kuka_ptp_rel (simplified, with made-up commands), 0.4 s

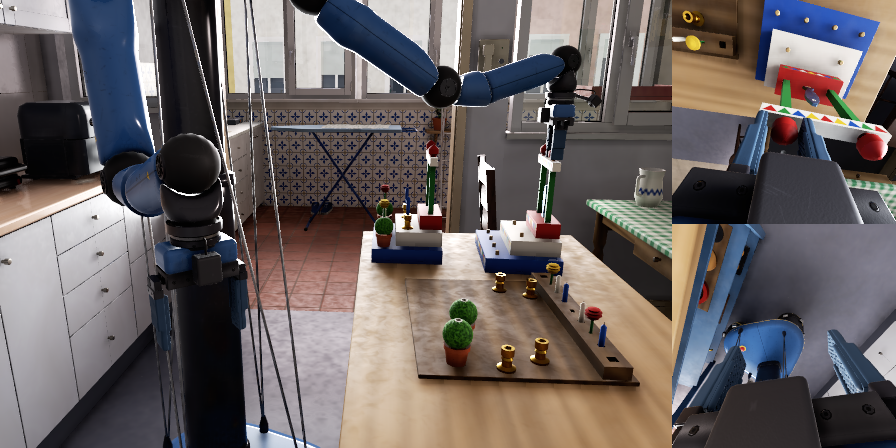R joints 0 8 101 0 -109 0, 480 -216 166, 0 0 -100, 0 -100 0, 94. L joints 67 49 58 1 -108 162, 321 776 299, 1 -2 -100, -75 66 -2, 36. Torso joints 830. Base. Camera 1123 -431 495, -80 54 -27, 56 83 0

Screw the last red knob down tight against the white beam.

L: PTP_REL {A1 0.00, A2 -0.13, A3 0.30, A4 0.00, A5 0.10, A6 0.77}
L: GRIP(0.3)
